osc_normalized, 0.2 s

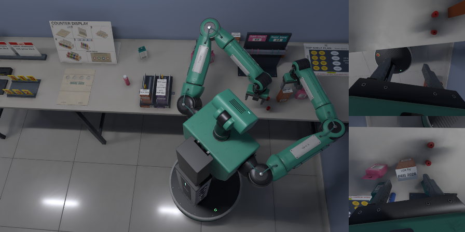R 641 3 169, 0 -1 -100, -83 55 -1, 76. L 396 65 217, 0 0 -100, 49 -87 0, 76. Base. Camera -346 -255 1658, 22 35 -91, 76 -64 -6

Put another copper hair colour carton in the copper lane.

[-0.002, 0.003, -0.118, 0.010, 0.010, -0.013, -0.39, 0.000, 0.000, 0.000, 0.000, 0.000, 0.000, -0.39, 0.000, 0.000, 0.000]
